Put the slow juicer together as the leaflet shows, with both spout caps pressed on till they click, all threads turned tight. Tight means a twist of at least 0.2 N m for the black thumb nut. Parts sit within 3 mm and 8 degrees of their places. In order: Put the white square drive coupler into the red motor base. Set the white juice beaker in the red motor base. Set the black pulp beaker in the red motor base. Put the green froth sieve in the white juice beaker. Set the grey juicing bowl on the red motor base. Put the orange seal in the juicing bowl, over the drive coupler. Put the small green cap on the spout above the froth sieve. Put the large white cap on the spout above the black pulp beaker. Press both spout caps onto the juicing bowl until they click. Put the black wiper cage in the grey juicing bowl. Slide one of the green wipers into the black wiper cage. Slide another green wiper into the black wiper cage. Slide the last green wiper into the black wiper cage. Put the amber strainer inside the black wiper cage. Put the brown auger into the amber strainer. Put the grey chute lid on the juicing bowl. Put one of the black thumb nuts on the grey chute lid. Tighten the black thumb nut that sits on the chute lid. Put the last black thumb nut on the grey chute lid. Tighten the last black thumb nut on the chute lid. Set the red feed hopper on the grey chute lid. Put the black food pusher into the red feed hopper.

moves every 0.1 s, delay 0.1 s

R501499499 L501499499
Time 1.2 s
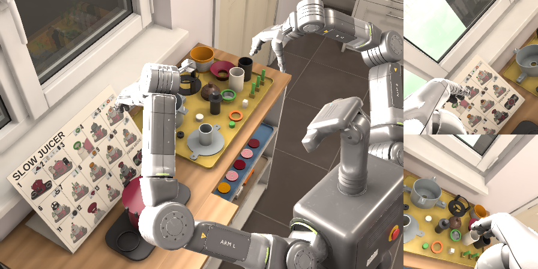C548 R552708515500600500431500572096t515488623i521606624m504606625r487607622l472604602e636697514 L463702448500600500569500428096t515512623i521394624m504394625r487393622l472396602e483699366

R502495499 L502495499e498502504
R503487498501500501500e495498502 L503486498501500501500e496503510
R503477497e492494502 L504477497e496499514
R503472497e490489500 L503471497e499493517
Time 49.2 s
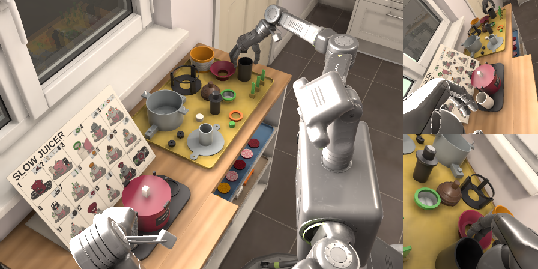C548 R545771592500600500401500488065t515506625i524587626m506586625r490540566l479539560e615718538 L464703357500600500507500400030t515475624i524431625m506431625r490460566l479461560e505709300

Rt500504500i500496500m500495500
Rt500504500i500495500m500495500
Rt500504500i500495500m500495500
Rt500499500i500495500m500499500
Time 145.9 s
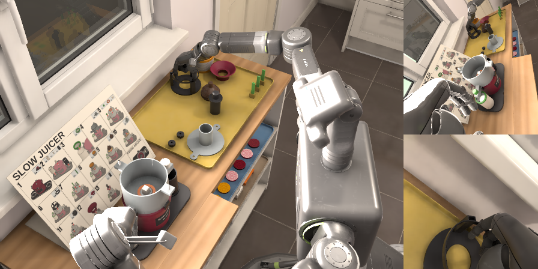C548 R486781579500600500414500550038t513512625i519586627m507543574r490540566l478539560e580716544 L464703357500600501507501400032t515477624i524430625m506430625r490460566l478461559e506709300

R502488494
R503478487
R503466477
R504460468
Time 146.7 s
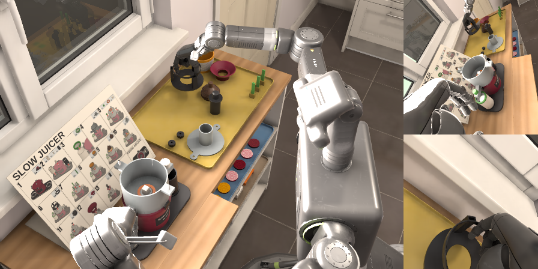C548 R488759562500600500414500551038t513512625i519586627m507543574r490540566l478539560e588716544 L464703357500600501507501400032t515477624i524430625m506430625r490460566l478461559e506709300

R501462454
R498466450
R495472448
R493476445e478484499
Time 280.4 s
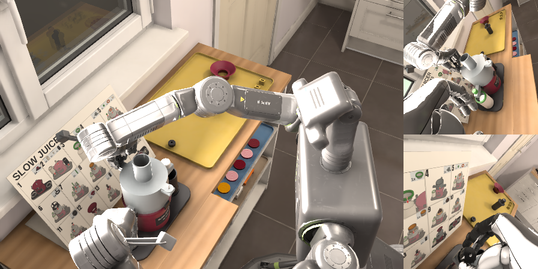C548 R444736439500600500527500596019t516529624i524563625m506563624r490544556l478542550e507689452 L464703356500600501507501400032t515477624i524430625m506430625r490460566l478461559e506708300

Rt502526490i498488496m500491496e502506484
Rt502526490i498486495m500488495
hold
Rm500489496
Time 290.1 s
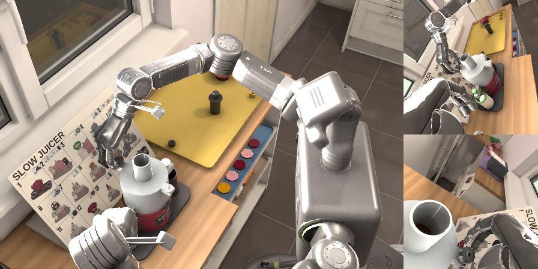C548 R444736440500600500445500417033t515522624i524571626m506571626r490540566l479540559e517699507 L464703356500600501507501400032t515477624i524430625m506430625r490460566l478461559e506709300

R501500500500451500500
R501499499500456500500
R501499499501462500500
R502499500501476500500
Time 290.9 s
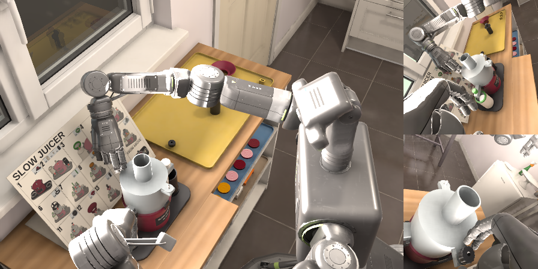C548 R443736439500600500530500404033t515522624i524571626m506571626r490540566l479540559e505704481 L464703356500600501507501400032t515477624i524430625m506430625r490460566l478461559e506709300

Rt500505501i500494500m500494500
Rt500510501
Rt500510500i500494500m500494500
Rt500506500i500494500m500494500
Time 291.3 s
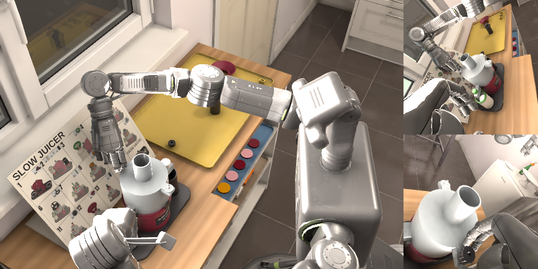C548 R443736439500600500529500404024t515527625i524566626m506566626r490540566l479540559e505704481 L464703356500600501507501400032t515477624i524430625m506430625r490460566l478461559e506709300

Rt501510497i499494498m500495498r500500499
Rt502520493i498490497m499492496r500500497l500500497
Rt502522491i498490496m499492495
R502499501500502500500t502519493i498491497m500493497r500500497
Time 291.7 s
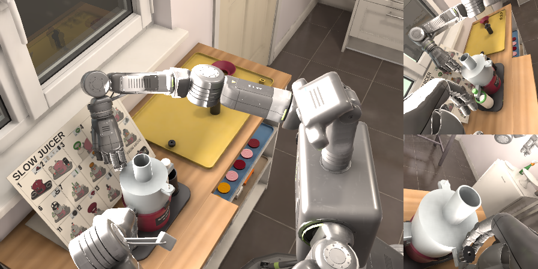C548 R443736439500600500529500404018t515530625i524564626m506563625r490540564l479540558e505704481 L464703356500600501507501400032t515477624i524430625m506430625r490460566l478461559e506709300

R502499501500515500500i498490497m500493497r500500497l501501498e507499524
R502498501500530500500t503522492i498488496m500491496l501501498
R502498502499541501500r500500497l500501498
R502498502499547501500t504525490i498487495m500489495l500500498e524494549
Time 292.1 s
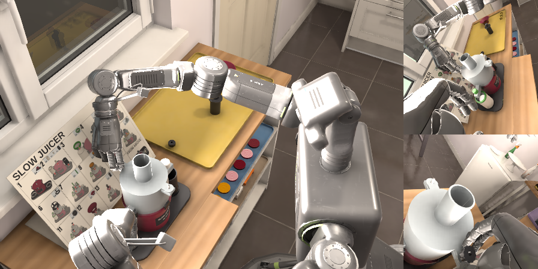C548 R444736439501600501503501400018t514530624i524564625m506563625r490540561l479541555e507704490 L464703356500600501507501400032t515477624i524430625m506430625r490460566l478461559e506709300

R502498502499550501500r500501497l500500498
R502498501500551500500t505525490i497487496l500500498
R501497501499550501500t506526490m499488495l500501498e518472517
R501497501499549501500r499501499
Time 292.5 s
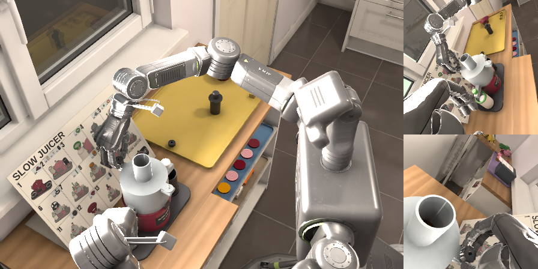C548 R444737440501600501439501421017t513531624i524564625m506563625r490541558l479541552e516700506 L464703356500600501507501400032t515477624i524430625m506430625r490460566l478461559e506708300

R502497501500548501500t505523492i498488496m499489496r499501499l500501499
R502498500500548500500t504516495i498490497m500493497
R501498500500549500500i498491497r500501499e499469475
R501498501500550500500t507518494i498490497m500491496
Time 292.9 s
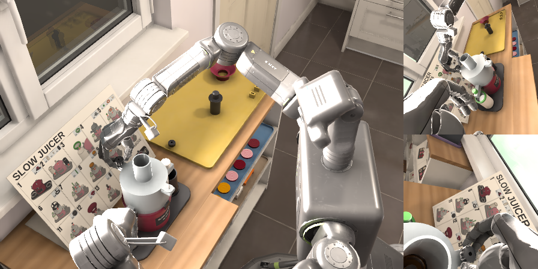C548 R444737440501600500403501476018t512531624i524564625m506564625r490542557l478542551e521687506 L464703356500600501507501400032t515477624i524430625m506430625r490460566l478461559e506708300

R501497501500549501500t508521493i498490497m499490496r500502499
R502497501500545501500t510524491i498488496m499488495e491483463
R502498500500541500500i497487495m500491496
R502498500500539500500t512523492
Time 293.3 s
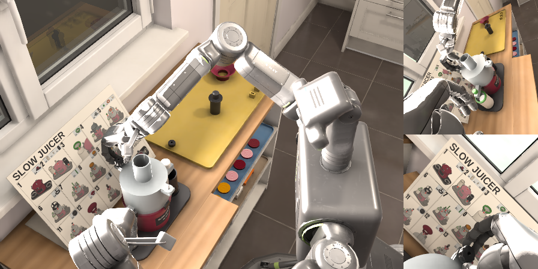C548 R444737440500600500408500539015t510532623i525564625m506561624r490543556l478542551e519678493 L464703356500600501507501400032t515477624i524430625m506430625r490460566l478461559e506709300

R502498499500538500500t512523492i497484495m500494498
R501498498499538500500m500499501e488501460
R500498498499537500500t511518494i498486496m500499501
R499498498499537500500t506517495i498488497
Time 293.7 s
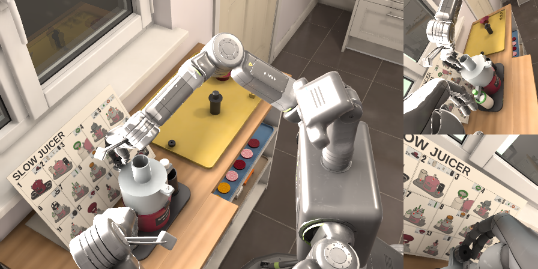C548 R445736440499600500441499580008t509536623i525563625m506554622r490543556l478542551e514677479 L464703356500600501507501400032t515477624i524430625m506430625r490460566l478461559e506708300

R500498498499532499500t507513496i498490497m500499500
R499498498499519500500t508509498i498492498m500501501
Rt509504500i499494499m500503502
R500498499499501500500t509501501i499495499m500504502
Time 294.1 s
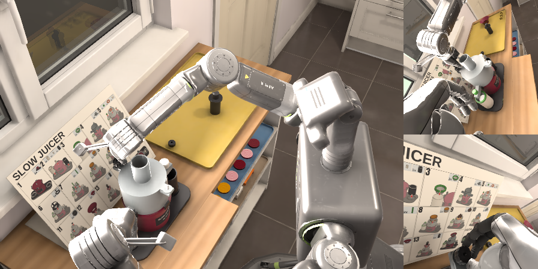C548 R445736440499600501473499596004t506539622i524562625m506554623r490543556l478542551e511680468 L464703356500600501507501400032t515477624i524430625m506430625r490460566l478461559e506709300

Rt509500501i499496499r500499501l501499501
Rt509500501i499497499m500502501r500499503l501499502
Rt509499501m500502501r500499502
Rt508496501i500501500m500504501r500500503
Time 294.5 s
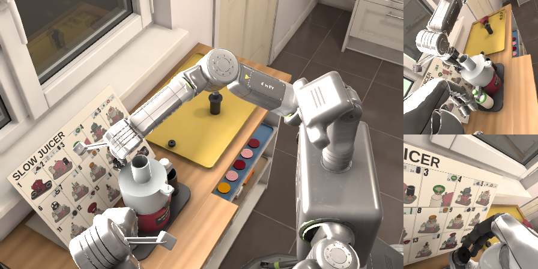C548 R445736440499600501473499596008t506536623i524561625m506558624r490542558l479541552e511680468 L464703356500600501507501400032t515477624i524430625m506430625r490460566l478461559e506708300

Rt508491501i500506500m500509501r500500504l500499502
Rt507489501i500509500m500512500r500498506l501498506
R500500499499498499500t507490501i500508500r500500504l500499505
R501501501499488499500t505493500i500504500r500500502l500499504
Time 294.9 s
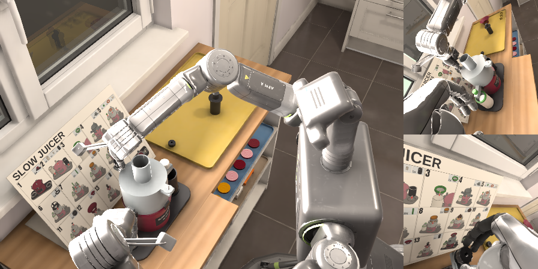C548 R444736439499600501473499596028t513525624i524569626m506568625r490541563l479539557e511680467 L464703356500600501507501400032t515477624i524430625m506430625r490460566l478461559e506709300

R502500502500477500500t501498500r500500502e507491520
R502498502500471500500
R502498501500472500500
R501499500499482500500r500499501
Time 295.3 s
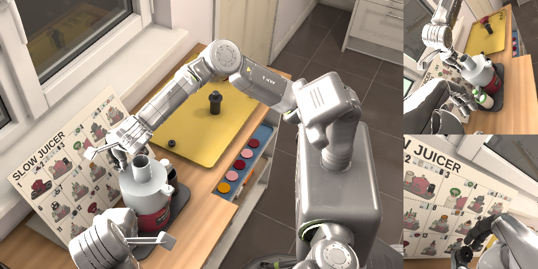C548 R445736439500600501445500583034t515522624i524571626m506571625r490541565l479539559e513677474 L464703356500600501507501400032t515477624i524430625m506430625r490460566l478461559e506708300

hold
hold
R502499501500500500500
R502499501
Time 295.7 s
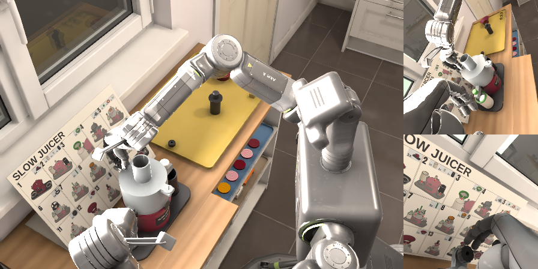C548 R444736439500600500436500577034t515522624i524571626m506571625r490540566l479539559e514677478 L464703356500600501507501400032t515477624i524430625m506430625r490460566l478461559e506709300

Rt500505500i500494500m500496500
hold
Rt500505500i500494500m500496500
R501499501t500504500i500499500m500496500
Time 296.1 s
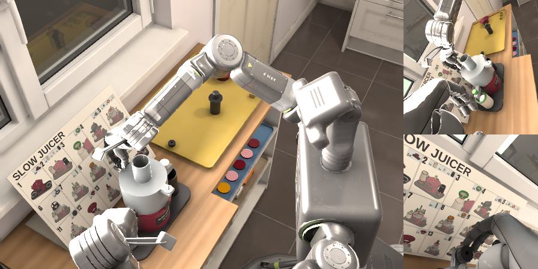C548 R444736439500600500436500577025t515526624i524566626m506568625r490540566l479539559e514677479 L464703356500600501507501400032t515477624i524430625m506430625r490460566l478461559e506709300

Rt500504500m500496500
Rt500499500m500496500
Rm500496500
Rm500496500
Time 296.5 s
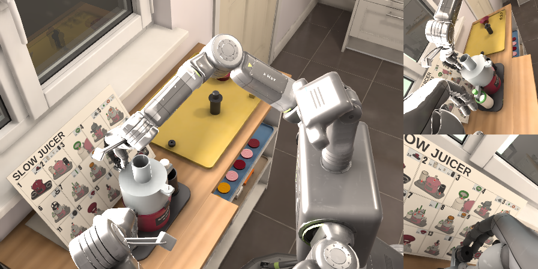C548 R445736439500600500436500577022t515527625i524567626m506563625r490540566l479539559e514677479 L464703356500600501507501400032t515477624i524430625m506430625r490460566l478461559e506709300

Rm500495500
Rm500495500
R502499501500507500500t500505499i499496499m500499499
R502499500500520500500t501513497i499493498m500496497r500500497l500501498e495502479
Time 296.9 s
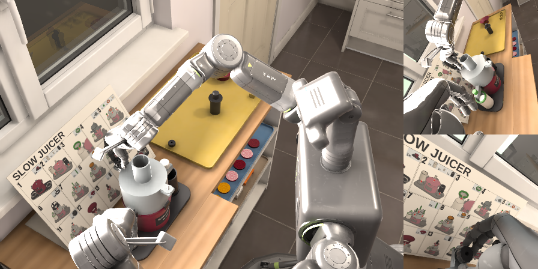C548 R444736440500600500437500577021t515526624i524566626m506559626r490540566l479539559e514677479 L464703356500600501507501400032t515477624i524430625m506430625r490460566l478461559e506709300

R501499500500531500500t501515496i499492498m500496497l501500497
R500499500500535500500t502516496i499491498m500495498r500500497l501501497
R501499501500527500500t504517495i498490497m500493497r500500497l501501497
R501498501500514500500t507520494i498489497m500491496r500500497
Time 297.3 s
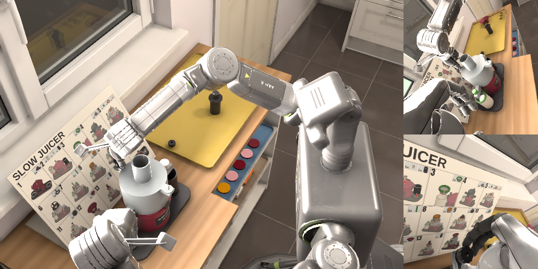C548 R444736439500600500473500596016t511530624i524563625m506559624r490540563l479540556e511679469 L464703356500600501507501400032t515477624i524430625m506430625r490460566l478461559e506708300

Rt510523492i498488496m499489495r500500497l500500498
Rt510525490i498487495m499489494r500500497l500500498
Rt511527490i497486495m499490495l500500498
R500499501500496501500t510524491i497486495m500494497r500501497l500501498
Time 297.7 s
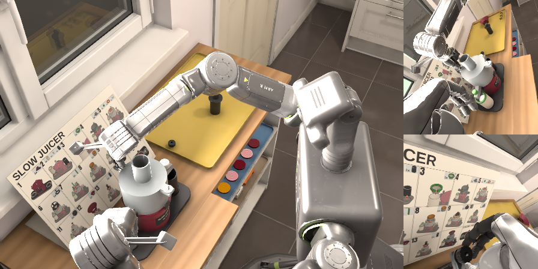C548 R445736439500600500480500598012t511532623i525564625m506555623r490540559l479540553e510681466 L464703356500600501507501400032t515477624i524430625m506430625r490460566l478461559e506708300

R499498502500478501500t510520493i497487495m500496498
R499498502500461500500t510517494i498490496m500498499l500501499
R500498502500467500500t509515496i498490497m500499500r499501499l500501499
Rt505513496i498490498m500501501
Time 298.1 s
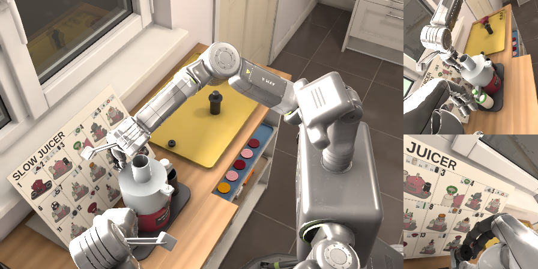C548 R445736439500600501448500586013t517531624i524566625m506554622r490541557l478541551e512679473 L464703356500600501507501400032t515477624i524430625m506430625r490460566l478461559e506708300

Rt502514496i498488497r500501499
Rt501513496m500502501r500502499
hold
R499499501499499501500t501506498i499494498m500501500r499500500
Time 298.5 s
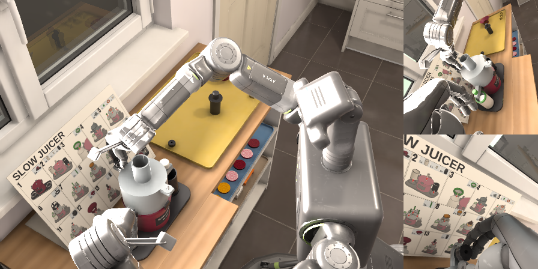C548 R445736439500600501444500583014t517530624i523566626m505554623r490543556l478542551e513678476 L464703356500600501507501400032t515477624i524430625m506430625r490460566l478461559e506708300

Rt501500500i501500500m500499500r500499500
Rt500499500i500501500m500501500
Rt501499500i500502500m500503500
Rt501499500i500503500m500504501
Rt501498500i500503500m500505501
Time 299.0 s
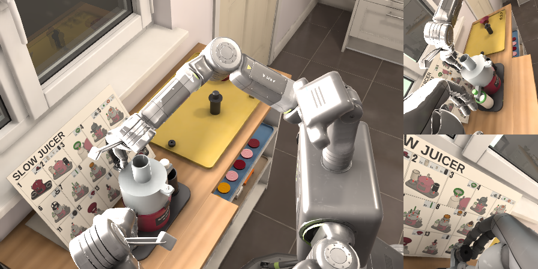C548 R445736439500600500444500583018t517528624i523568626m505554622r490542556l478542551e513678477 L464703356500600501507501400032t515477624i524430625m506430625r490460566l478461559e506708300

Rt499494500i500505500m501515502r500498503l500499503
Rt498494500i500502500m501518502r500498506
R502493503t498497500m501514501r500499505l501498506
R504482506500499500500m500504501r500500503l500499503
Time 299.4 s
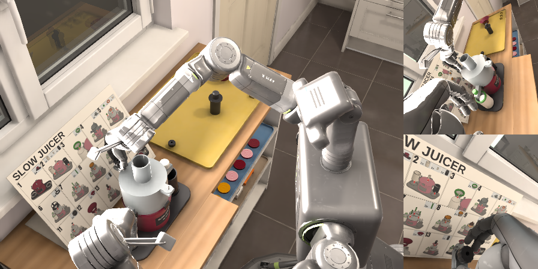C548 R444736439500600500443500582033t516522624i524572626m506570624r490540560l478541554e513678477 L463703356500600501507501400032t515477624i524430625m506430625r490460566l478461559e506708300

R509477516500498500500r500500502l500500503
R516483530500495500500t499500500r500500502l500500502
R521500540500493500500r500500502e519493543
R521519543500492500500r500500502
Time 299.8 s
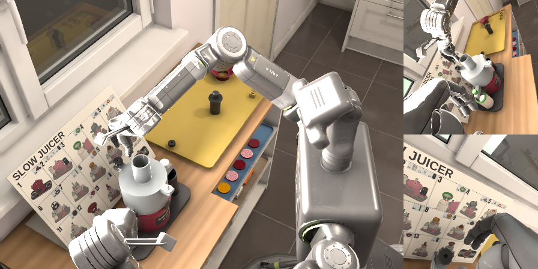C548 R448730447499600500440500580034t515522624i524571626m506572625r490540563l478540558e517675484 L464703356500600501507501400032t515477624i524430625m506430625r490460566l478461559e506708300

R521533541500491500500r500500502l501500501
R520537540500490500500r500500502
R521537540500490500500
R521537541500491499500l500499501e523516542
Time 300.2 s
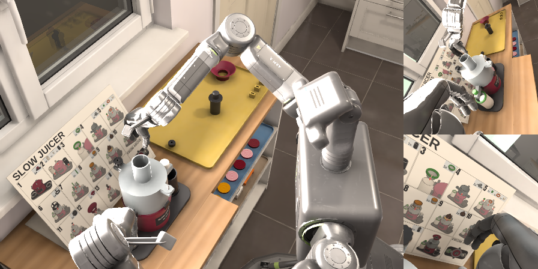C548 R456743464499600500430499571034t515522624i524571626m506572625r490540566l479540559e524677503 L464703356500600501507501400032t515477624i524430625m506430625r490460566l478461559e506709300

R521537540500491499500
R521536540500491500500
R521537540500490500500e529532541
R521537540500489500500e533536540
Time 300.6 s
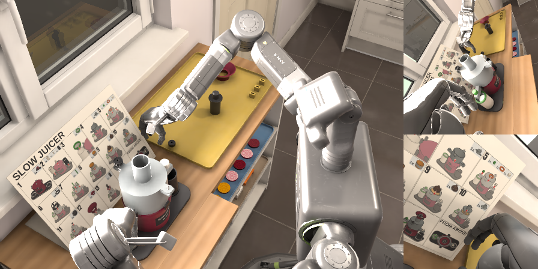C548 R465758480500600500421500561034t515522624i524571626m506572625r490540566l479539560e534685520 L464703356500600501507501400032t515477624i524430625m506430625r490460566l478461559e506709300

R521536538500491500500e534540536
R520534536500494500500e534536530
R518529530500497500500
R513521522500498500500
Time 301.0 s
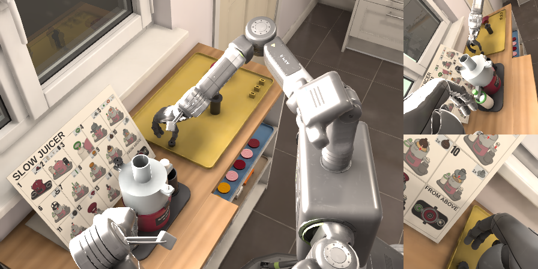C548 R473773495500600500414500552034t515522624i524571626m506572625r490540566l479539560e548700534 L464703357500600501507501400032t515477624i524430625m506430625r490460566l478461559e506709300

R508512512
R504505505e506508503
R502500501
hold
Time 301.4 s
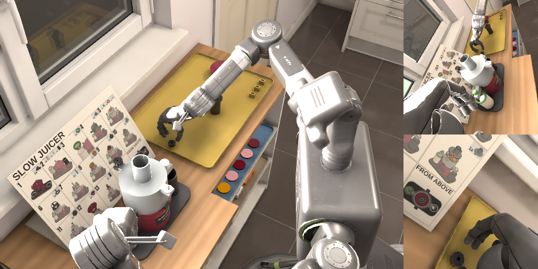C548 R476778500500600500414500551034t515522624i524571626m506572625r490540566l479539560e554706538 L464703356500600501507501400032t515477624i524430625m506430625r490460566l478461559e506709300

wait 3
R500499499
R499499498
hold
hold
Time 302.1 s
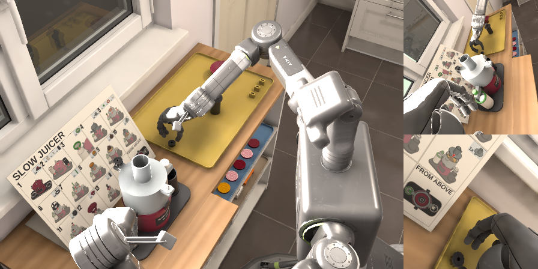C548 R475778500500600500414500551034t515522624i524571626m506572625r490540566l479539560e554706538 L464703356500600500507500400032t515477624i524430625m506430625r490460566l478461559e506709300

hold
R502508500t500496500i500504500m500504500
R502517500
R502521500
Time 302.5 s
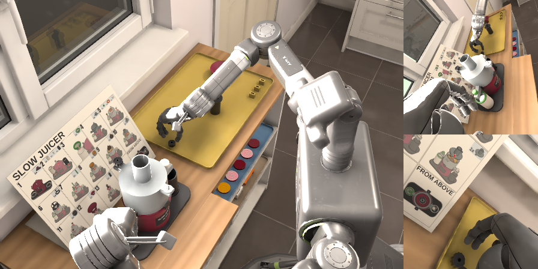C548 R475779499500600500414500551035t515521624i524572626m506572625r490540566l479539560e553706538 L464703356500600501507501400032t515477624i524430625m506430625r490460566l478461559e506708300

R501518500500500501500
R501510500
R501503500
hold
